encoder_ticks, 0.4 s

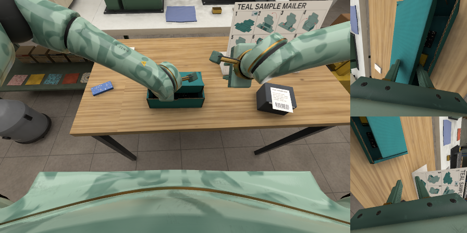R joints 119 44 -125 133 67 -80 35, 481 -184 1046, 67 0 -74, 74 0 67, 34. L joints 105 11 -121 112 72 -85 51, 485 27 964, 62 0 -79, -79 0 -62, 44. Torso joints 360. Base. Head 0 62. Camera 123 0 1377, 47 0 -88, 0 -100 0
3406,2551,625,3564,2813,1135,2451,34,3245,2173,668,3322,2867,1085,2627,44,360,0,0,2048,2047,2753

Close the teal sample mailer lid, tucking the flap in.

3405,2550,625,3564,2812,1134,2453,34,3257,2199,724,3244,3134,1170,2370,64,360,0,0,2048,2045,2752
